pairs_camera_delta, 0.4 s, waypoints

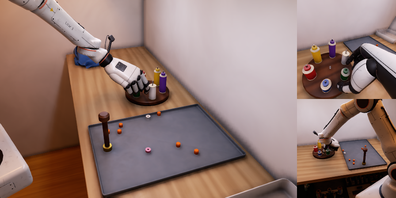R -53 -48 1095, 23 58 78, 86 25 -44, 48, tips 22 18 177, 22 113 178, 9 62 105, -14 58 91, -30 55 84. Base. Camera 603, 1 -85 -53

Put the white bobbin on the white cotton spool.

position x=+0 y=-5 z=-3 rotation rx=+0.1 ry=+0.5 rz=+0.0 grip=+1 thumb thumb_x=-1 thumb_y=-1 thumb_z=+0 index index_x=+0 index_y=+2 index_z=+0 middle middle_x=+0 middle_y=+0 middle_z=+0 ring ring_x=+0 ring_y=-1 ring_z=+2 little little_x=+1 little_y=+0 little_z=+0 | base forward=+0 left=+0 turn_left=+0.0
